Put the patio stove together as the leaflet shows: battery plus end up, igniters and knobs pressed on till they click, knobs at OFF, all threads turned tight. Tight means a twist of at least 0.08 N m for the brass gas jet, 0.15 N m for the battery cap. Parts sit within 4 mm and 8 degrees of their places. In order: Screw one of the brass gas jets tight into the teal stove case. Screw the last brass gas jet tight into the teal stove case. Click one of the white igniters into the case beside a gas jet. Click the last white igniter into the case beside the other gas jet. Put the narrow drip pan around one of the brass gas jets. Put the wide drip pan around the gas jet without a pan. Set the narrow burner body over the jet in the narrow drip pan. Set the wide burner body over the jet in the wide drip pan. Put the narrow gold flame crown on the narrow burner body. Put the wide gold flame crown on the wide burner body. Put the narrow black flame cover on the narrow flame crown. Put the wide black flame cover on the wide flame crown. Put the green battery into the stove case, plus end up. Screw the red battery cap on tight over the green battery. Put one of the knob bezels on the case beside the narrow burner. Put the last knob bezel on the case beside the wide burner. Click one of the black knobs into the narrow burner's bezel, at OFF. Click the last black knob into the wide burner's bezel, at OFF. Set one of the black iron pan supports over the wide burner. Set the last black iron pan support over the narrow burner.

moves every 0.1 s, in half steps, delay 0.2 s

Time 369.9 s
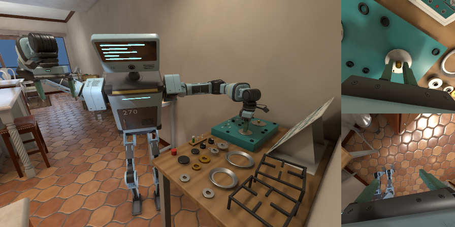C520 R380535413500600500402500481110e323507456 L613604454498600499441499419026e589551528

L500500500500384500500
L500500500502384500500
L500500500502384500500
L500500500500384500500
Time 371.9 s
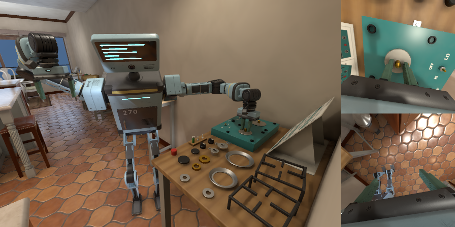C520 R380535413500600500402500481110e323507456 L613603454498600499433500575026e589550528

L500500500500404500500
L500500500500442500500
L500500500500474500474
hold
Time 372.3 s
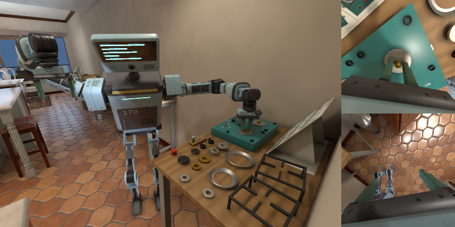C520 R380535413500600500402500481110e323507456 L613603454498600499400499508026e589550528

L500500500502498500500
hold
hold
hold
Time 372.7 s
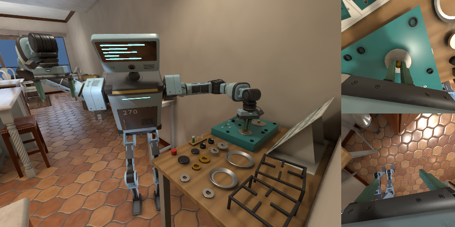C520 R380535413500600500402500481110e323507456 L614603454499600500400499501013e589550528

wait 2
L500500500500548500500
L500500500498596500500
L500500500498612500500
L498500500500614500500
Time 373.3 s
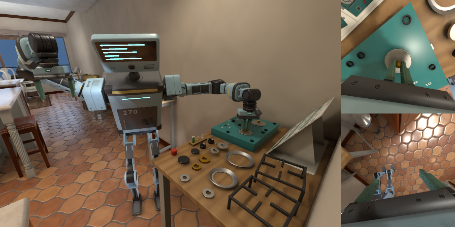C520 R380535413500600500402500481110e323507456 L614603454499600499403499525013e589550528

L498500500500614500500
L498500500500614500500
L498500502500614500500
L496500502500614502500
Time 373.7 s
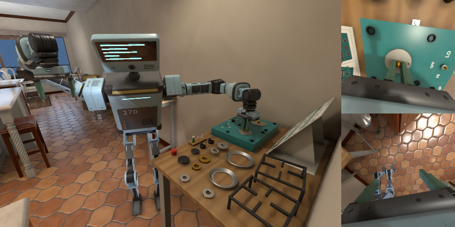C520 R381535413500600500402500481110e323507456 L614603454499600499456500590013e589550528

L496500502500614502500
L496500502500614500500
L496500504500614500500
L496500504500614502500
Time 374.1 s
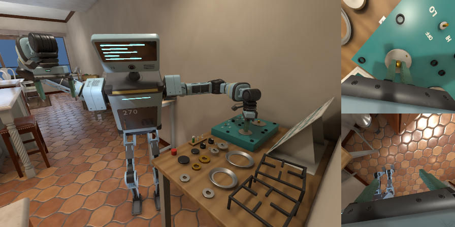C520 R381535413500600500402500481110e323507456 L614604454499600499539502592013e589550528

L496500504502614502500
Re500500500 L498500504500614500500e500508500
L498500504500614500500
L498500506502618500500
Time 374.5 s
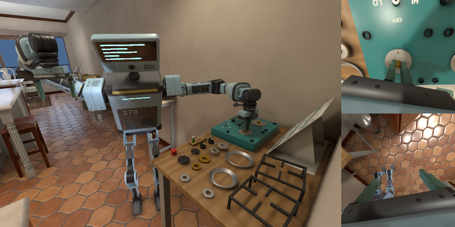C520 R381535413500600500402500481110e323507456 L614604454499600499591502540013e589550528

L498500506502614500500
L500500506500614500500
L500500506500614500500
L500500504502614500500
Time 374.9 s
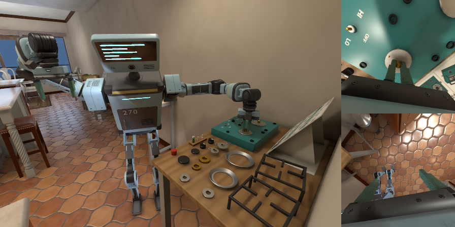C520 R380535413500600500402500481110e323507456 L613604454498600499585501448013e589551528

L500500504502612498500
L502500504500612498500
L502500504500614500500
L502500504500614500500
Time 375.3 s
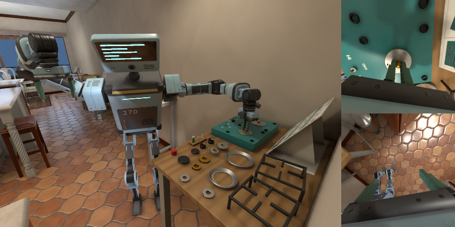C520 R380535413500600500402500481110e323507456 L613604454498600499516499401013e589551528

L502500502500614500500
L502500502500610500500
L502500502498588500500
L502500502500564500500
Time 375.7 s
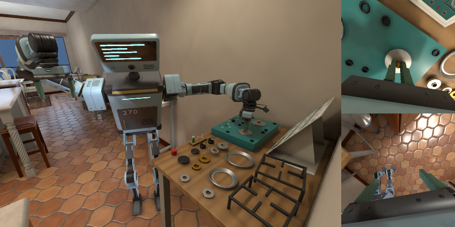C520 R380535413500600500402500481110e323507456 L613604454498600500436499423013e589551528

L500500502500534500500
hold
hold
L500500502500500500513
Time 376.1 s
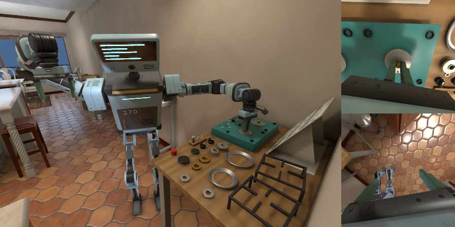C520 R380535413500600500402500481110e323507456 L613604454499600499411498454013e589550528

hold
hold
hold
L500500500500492500500
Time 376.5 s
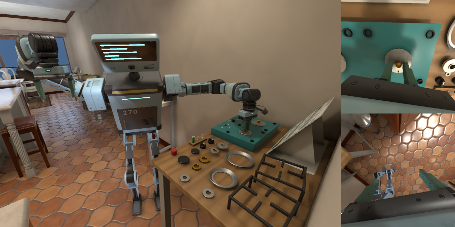C520 R380535413500600500402500481110e323507456 L613604455499600499411498455026e589550528

L500500500500450500500
L500500500500408500500
L500498500500388500500
L500498498500384500500
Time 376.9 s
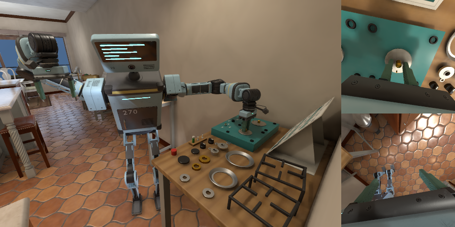C520 R380535413500600500402500481110e323507456 L613604455499600499425498434026e589550528

L500500498500384500500
L500500500502384502500
L500500500502384502500
L500500500500384500500
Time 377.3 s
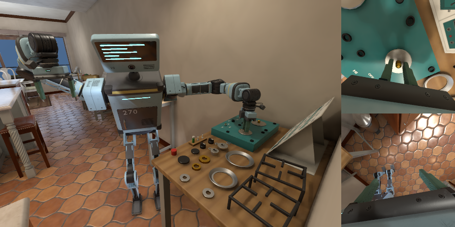C520 R380535413500600500402500481110e323507456 L613604454499600499503499400026e589550528

L500500500500384498500
L500500500502384500500
L500500500502384500500
L500500500500384500500
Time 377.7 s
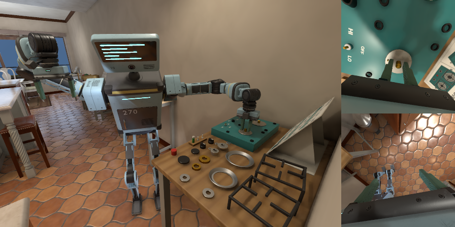C520 R380535413500600500402500481110e323507456 L613603454499600499579500438026e589550528

L500500500500384500500
L500500500500384500500
L500500500500384500500
L500500500500384500500
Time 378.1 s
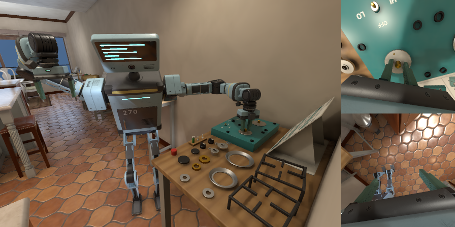C520 R380535413500600500402500481110e323507456 L613603454499600499598501521026e589550528

L500500500500382500500
L500500500500384500500
L500500500500384500500
L500500500500384500500
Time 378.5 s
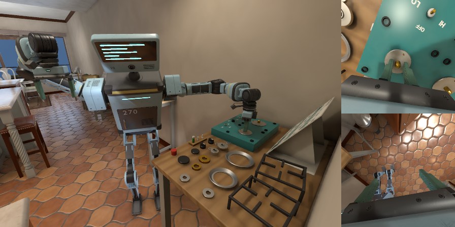C520 R380535413500600500402500481110e323507456 L613603454499600499546501589026e589550528

L500500500500384500500
L500500500500384500500
L500500500500384500500
L500500500500384500500
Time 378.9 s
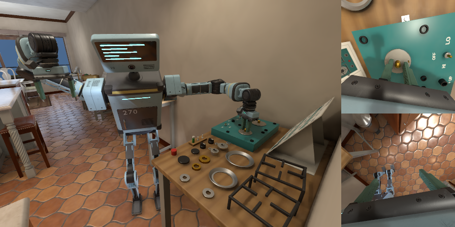C520 R380535413500600500402500481110e323507456 L613603454499600499461500592026e589550528

L500500500500384500500
L500500500500390500500
L500500500500422500500
L500500500500460500473
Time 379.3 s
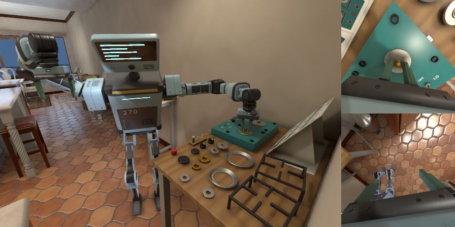C520 R380535413500600500402500481110e323507456 L613603454499600499404499529026e589550528

L500500500500484500500
hold
hold
hold
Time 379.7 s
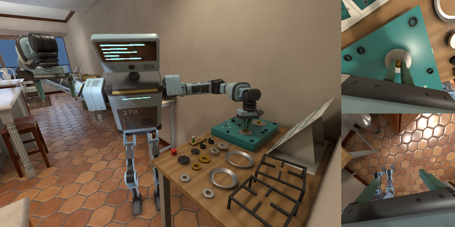C520 R380535413500600500402500481110e323507456 L614603454499600499400499501014e589550528

hold
L500500500500548500500
L500500500500596500500
L500500500500612500500
L498500500498614500500
L498500500498614500500
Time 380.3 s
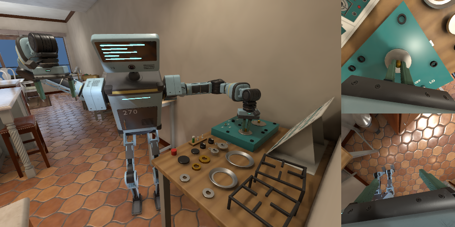C520 R380535413500600500402500481110e323507456 L614604454499600499407499536014e589550528

L498500502500614500500
L498500502500614500500
L496500502500614500500
L496500502500614500500
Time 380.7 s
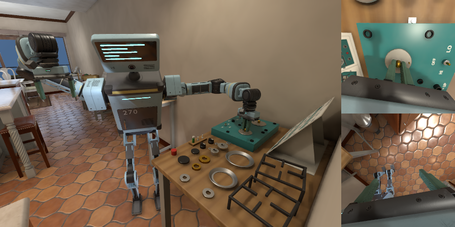C520 R381535413500600500402500481110e323507456 L614604454499600499466501594014e589549528

L496500502502614500500
L496500504502614502500
L498500504500612502500
L498500504500612500500
